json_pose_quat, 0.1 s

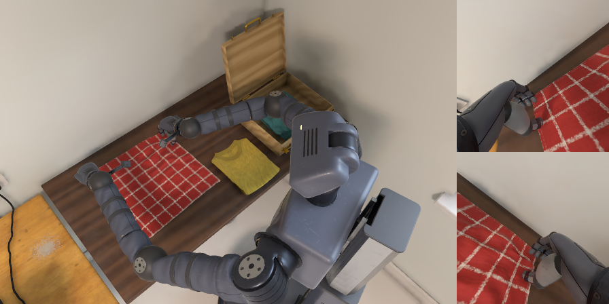R 669 -164 25, 14 -4 -99, 95 -27 15, 39, tips 15 19 125, 21 73 126, 4 73 125, -13 73 122, -28 73 109. L 761 133 27, 14 -4 -99, -95 27 -15, 35, tips 15 -22 124, 21 -72 125, 4 -72 125, -13 -73 122, -28 -75 110. Base. Camera 14 508 1266, 28 -49 -82, -84 -54 4
{"right": {"position": [0.669, -0.164, 0.025], "rotation": [0.058, 0.795, 0.603, 0.044], "gripper": 0.039, "thumb": [0.015, 0.019, 0.125], "index": [0.021, 0.073, 0.126], "middle": [0.004, 0.073, 0.125], "ring": [-0.013, 0.073, 0.122], "little": [-0.028, 0.073, 0.109]}, "left": {"position": [0.761, 0.133, 0.027], "rotation": [0.044, -0.602, 0.795, -0.058], "gripper": 0.035, "thumb": [0.015, -0.022, 0.124], "index": [0.021, -0.072, 0.125], "middle": [0.004, -0.072, 0.125], "ring": [-0.013, -0.073, 0.122], "little": [-0.028, -0.075, 0.110]}, "base": [0.000, 0.000, 0.000]}

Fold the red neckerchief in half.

{"right": {"position": [0.671, -0.165, 0.027], "rotation": [0.050, 0.795, 0.603, 0.040], "thumb": [0.015, 0.020, 0.125], "index": [0.021, 0.074, 0.126], "middle": [0.005, 0.074, 0.125], "little": [-0.028, 0.075, 0.109]}, "left": {"position": [0.763, 0.132, 0.030], "rotation": [0.038, -0.603, 0.795, -0.051], "gripper": 0.038, "thumb": [0.015, -0.021, 0.125], "index": [0.021, -0.073, 0.125], "middle": [0.004, -0.073, 0.125]}}
